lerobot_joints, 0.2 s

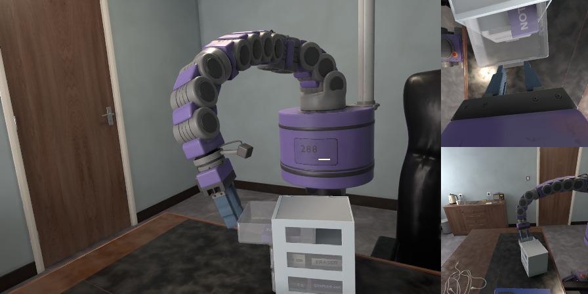R joints 38 27 -18 7 25 25 66, 661 -56 142, -8 32 -94, 97 22 0, 39. Torso joints 168. Camera 1249 265 430, -85 -50 -19, -49 87 -8
{"j1.pos": 38.0, "j2.pos": 27.0, "j3.pos": -17.6, "j4.pos": 7.3, "j5.pos": 24.7, "j6.pos": 25.2, "j7.pos": 65.9, "grip.pos": 42, "t1.pos": 168.3}

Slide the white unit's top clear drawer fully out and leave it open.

{"j1.pos": 38.1, "j2.pos": 27.5, "j3.pos": -16.5, "j4.pos": 6.6, "j5.pos": 22.8, "j6.pos": 25.7, "j7.pos": 65.3, "grip.pos": 34, "t1.pos": 168.2}
